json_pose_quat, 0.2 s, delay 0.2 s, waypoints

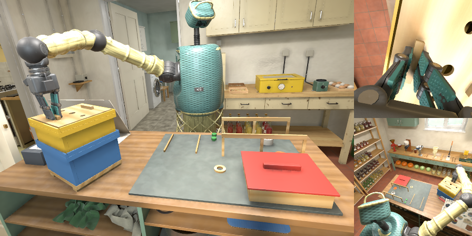R 855 -567 293, -1 1 -100, -86 50 1, 14. Base. Camera 1518 -20 497, -94 -10 -34, -8 99 -7
{"arm": {"position": [0.855, -0.567, 0.293], "rotation": [0.003, 0.499, -0.867, -0.007], "gripper": 0.014}, "base": [0.000, 0.000, 0.000]}

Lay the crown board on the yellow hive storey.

{"arm": {"position": [0.855, -0.568, 0.282], "rotation": [0.005, 0.499, -0.866, -0.008], "gripper": 0.028}}
